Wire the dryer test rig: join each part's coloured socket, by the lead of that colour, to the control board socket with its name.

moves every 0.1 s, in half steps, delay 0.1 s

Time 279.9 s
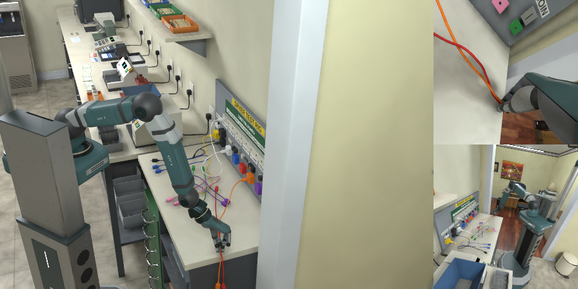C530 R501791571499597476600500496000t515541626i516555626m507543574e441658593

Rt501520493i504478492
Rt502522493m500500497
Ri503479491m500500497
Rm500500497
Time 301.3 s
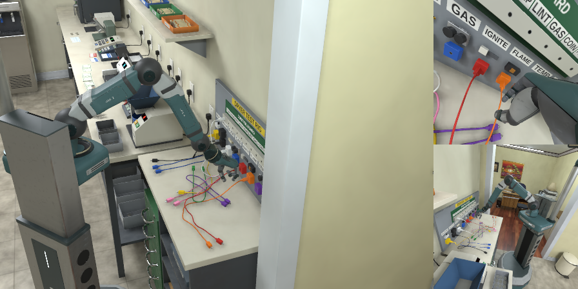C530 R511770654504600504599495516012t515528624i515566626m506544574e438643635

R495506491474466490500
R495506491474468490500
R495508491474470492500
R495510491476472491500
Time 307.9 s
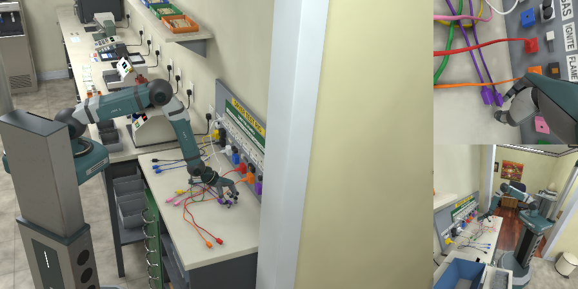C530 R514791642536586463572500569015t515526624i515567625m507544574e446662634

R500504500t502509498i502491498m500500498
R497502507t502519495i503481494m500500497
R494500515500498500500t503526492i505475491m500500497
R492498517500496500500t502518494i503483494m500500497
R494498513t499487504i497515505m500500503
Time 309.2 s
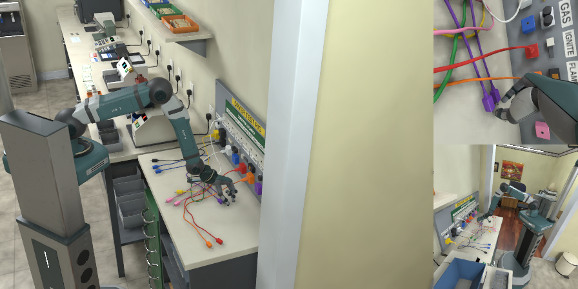C530 R513791645536586464571500571005t515533624i516562626m507544575e446662636

R500502500500500500500i500495500
Rt500505500i501494500
Rt500505500i501493500
R498500500t500495500i500501500
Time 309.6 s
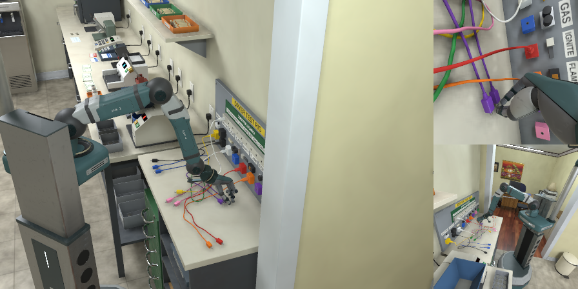C530 R513791645537586464571500571000t515538625i516557626m507544575e446662636

R496486501i500506499
R493474505500498500500i499508498
R482478517500496500500i499505499
R472490526500494500500i500501500
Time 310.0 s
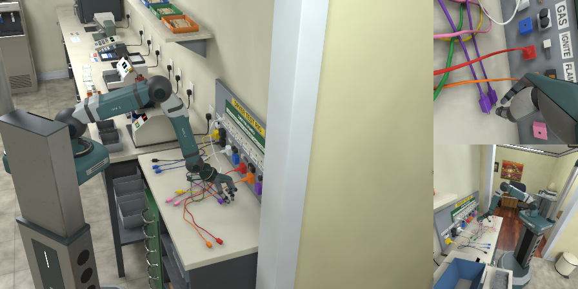C530 R512788646537586464570500571005t515533625i516561625m507544575e444658637

R472498526500494500500
R479502519500494500500
R488510512
R493514505
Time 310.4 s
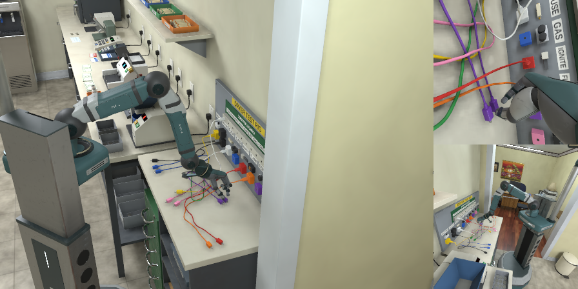C530 R507788651538586465567500574005t515533624i516561625m507544575e444657639

R498510502i499500501
hold
Rt500499500
hold
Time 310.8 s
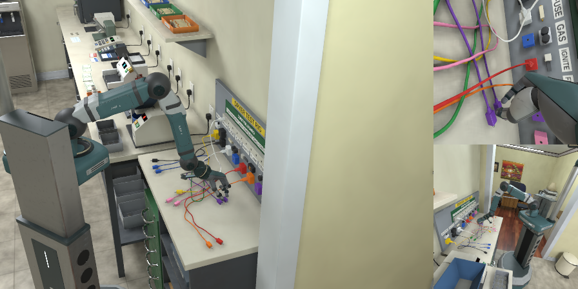C530 R506789651538586466567500574005t515533624i515562626m507544575e444658640

Rt500495500i499504499
Rt500491500i499510499
Ri500510499
hold
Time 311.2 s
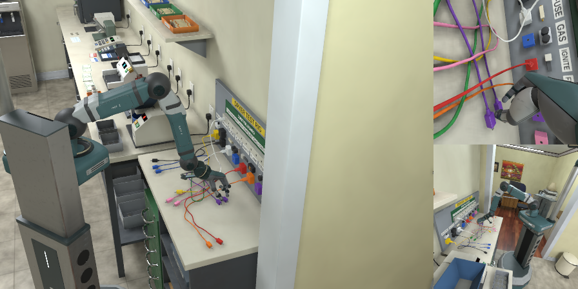C530 R506789651538586466567500574016t515525624i515569625m507544575e444658640

hold
hold
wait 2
R500502500
R500506500i500500501
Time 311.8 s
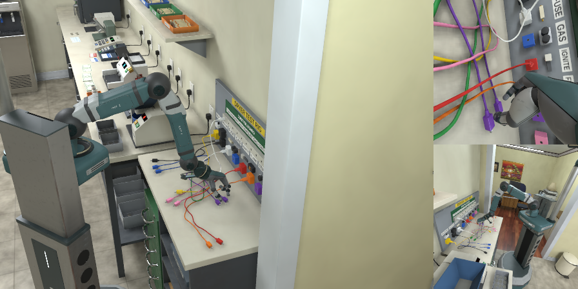C530 R506789651538586466567500574019t515524624i515572625m507544575e444658640

R500510500
R500510498
R498508498i500499500
Ri500498500
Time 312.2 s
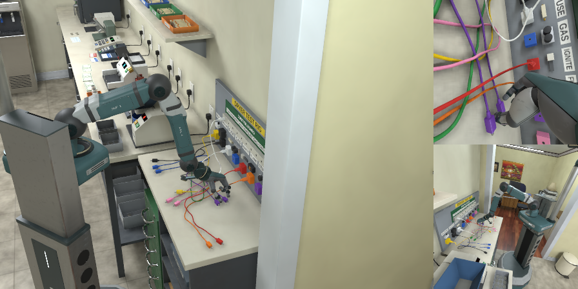C530 R506791651538586466567500574020t515524624i515572626m507544575e444660640

hold
hold
R500504500t501505499i501493498
R500506500t501515497i502483496m500500497
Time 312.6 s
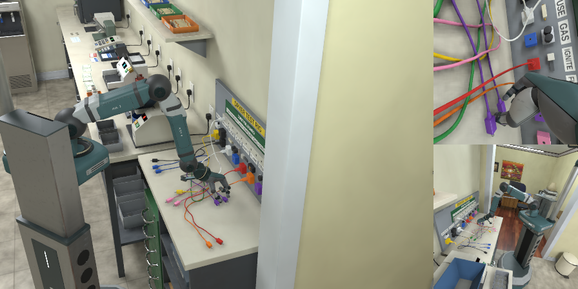C530 R506791651539586466567499574018t514524624i515570626m507544575e445660640

Rt503524493i504476492
Rt503523492i503478492m500500497
Rt502515495i502486495m500500497
Rt502513496i502487496m500500497
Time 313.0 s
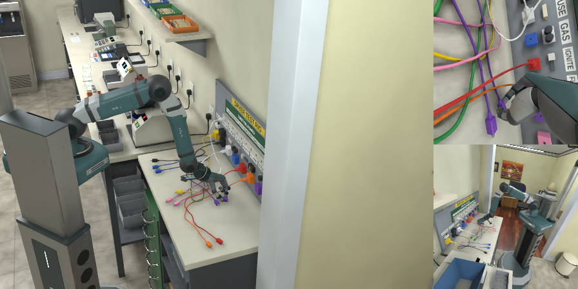C530 R506792651539586466567500574001t515535622i516558623m507544571e445660640

Rt503515495i503486495m500500497
Rt503519493i503482493m500500497
Rt503520493i503481493m500500497
Rm500500497
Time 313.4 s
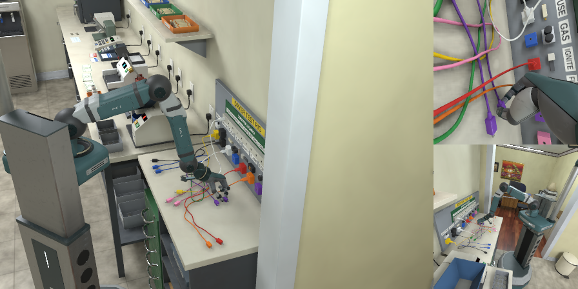C530 R506792652539586466567499574002t514534623i516557623m507544567e445660640

Rt503521492i503481492m500500497
Rt504522492i504480492m500500497
hold
R500502498
R500486498t503523491i504479491m499501499
R502468498496498501500
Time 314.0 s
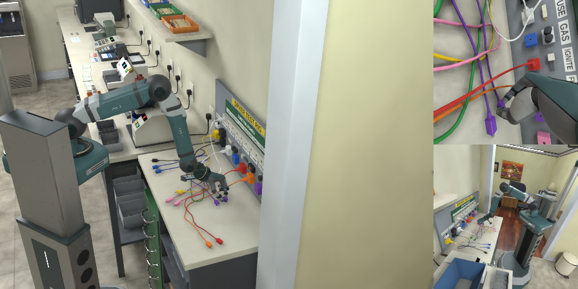C530 R506791651538586466567500574002t514534623i516557624m507544563e444659640

R505452495486488502500t503521493i503481492
R506448489477480506500t503513496i502488496
R512456486469472507500t502510497i501491497
R514468484465468509500
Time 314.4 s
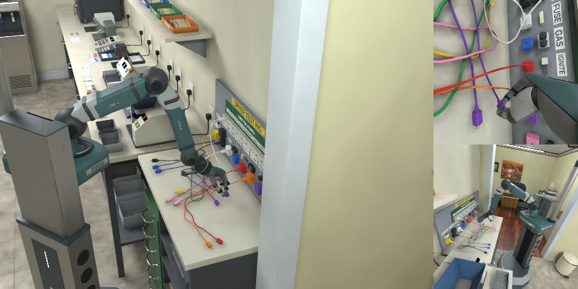C530 R507782650540582460559510580002t514534623i516558625m506545563e441650638

R513476482465466509500i502490497
R513478482465464509500t502511497
R513482480467462509500
R513482482467462509500
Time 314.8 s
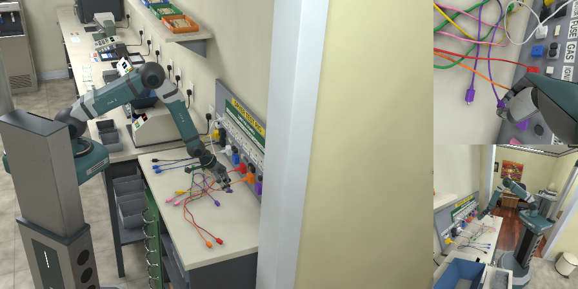C530 R510776646547573451535536587003t514534624i516558625m506545563e439647637

R513482480469462511500
R513482480471462510500
R511482480473462512500
R513482480475464512500
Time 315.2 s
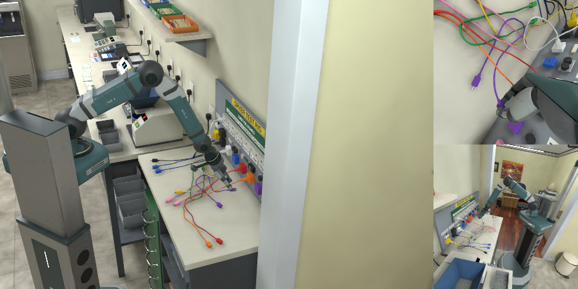C530 R513773642555567450510554584003t514534624i516559625m506545563e439645636

R513482480477464511500
R515486482479464511500
R520496485481466511500
R527506490485470508500
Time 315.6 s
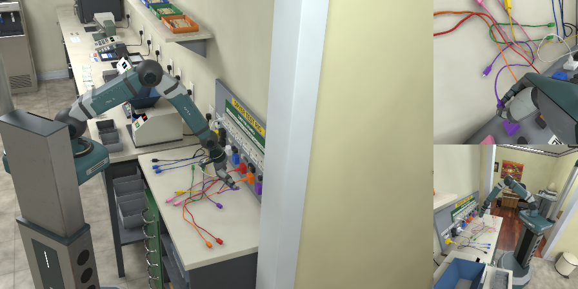C530 R517769638564563456480569570003t514534624i516559625m506545563e439645634

R534518499491480505500
R535528507
R530522510
R520512509
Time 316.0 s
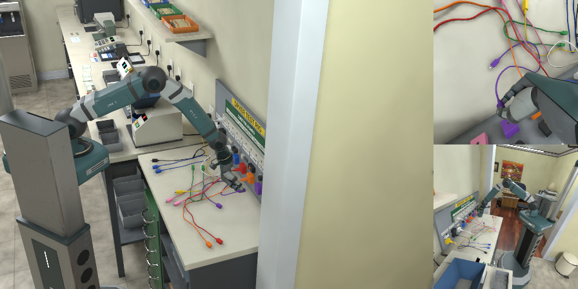C530 R524773639566563460470572563003t514534624i516559625m506545563e443653634

R511506504
R507504503
hold
R500498500500498500500
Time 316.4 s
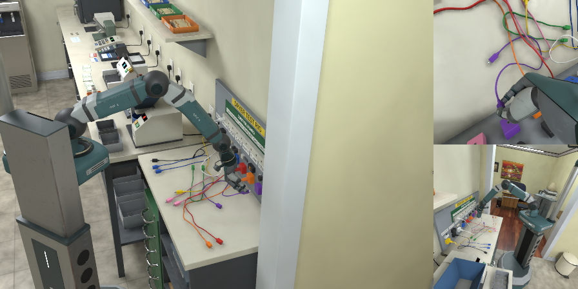C530 R526774640566563460470571563003t514534624i516559625m506545563e444655634

R500498500
hold
hold
hold
R504498501
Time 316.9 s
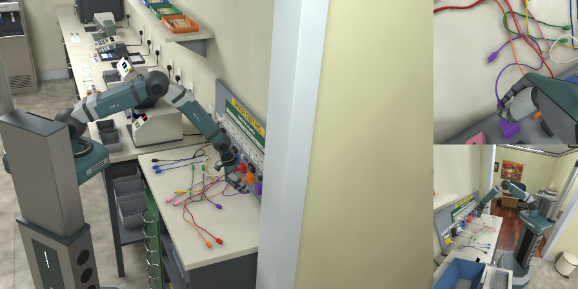C530 R526774640567563460470572563003t514534624i516559625m506545563e444655634

R509498505
R515498508
R520498509
R517498508
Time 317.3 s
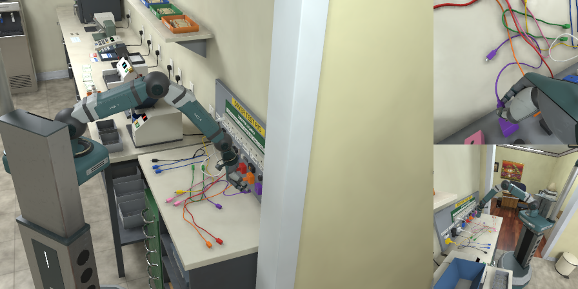C530 R528774641567563460470572563003t514534624i516559625m506545563e444656635

R513500504
R511500504
R509500505
R509500503
